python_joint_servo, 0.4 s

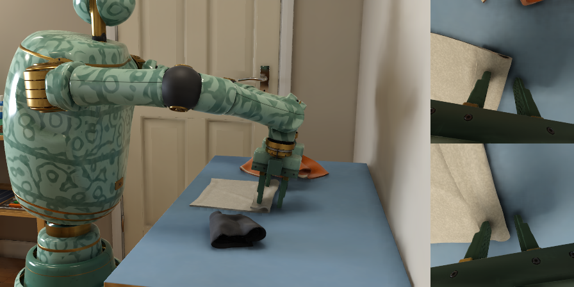R joints 107 12 -112 65 -98 93 -68, 583 -88 823, -14 0 -99, 99 -3 -14, 38. L joints 92 13 -85 64 121 -113 -4, 586 87 816, -13 1 -99, 99 -2 -13, 38. Torso joints 224. Base. Camera 684 -1292 1217, -19 96 -21, 98 20 1
right.servo_j([1.867, 0.210, -1.961, 1.130, -1.718, 1.617, -1.180])
right.gripper.move(0.038)
left.servo_j([1.599, 0.235, -1.480, 1.109, 2.118, -1.973, -0.071])
left.gripper.move(0.038)
torso.move(0.224)
base.move(0.000, 0.000, 0.000)

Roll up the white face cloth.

right.servo_j([1.861, 0.210, -1.962, 1.129, -1.720, 1.610, -1.176])
left.servo_j([1.598, 0.232, -1.482, 1.105, 2.122, -1.975, -0.071])
